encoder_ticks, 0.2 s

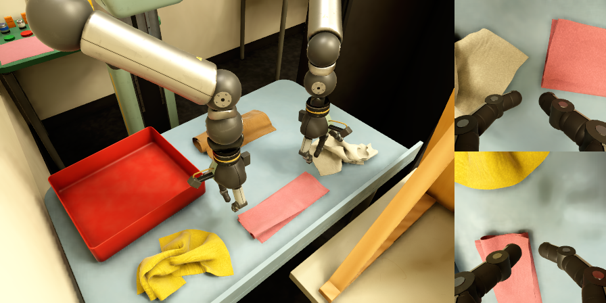R joints 86 13 -117 70 -60 1 -28, 613 -99 80, 8 0 -100, -99 6 -8, 16, tips 0 -18 145, 23 103 129, 0 16 146, -23 100 131. L joints 88 25 -123 77 -51 -1 -119, 618 195 65, 14 0 -99, 11 -99 2, 17, tips 0 18 145, 23 -103 129, 0 -16 147, -23 -98 134. Torso joints 820. Base. Camera 984 -375 714, -58 41 -70, 60 80 -2
3028,2200,719,2843,1365,2061,1734,16,0,-18,145,23,103,129,0,16,146,-23,100,131,3052,2328,643,2919,1463,2039,692,17,0,18,145,23,-103,129,0,-16,147,-23,-98,134,820,0,0,2048

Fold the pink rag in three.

3070,2262,730,2962,1359,2007,1855,19,0,-19,145,23,104,129,0,18,146,-23,103,129,3076,2381,651,3020,1462,1971,746,19,0,18,145,23,-103,129,0,-18,147,-23,-102,130,821,0,0,2048
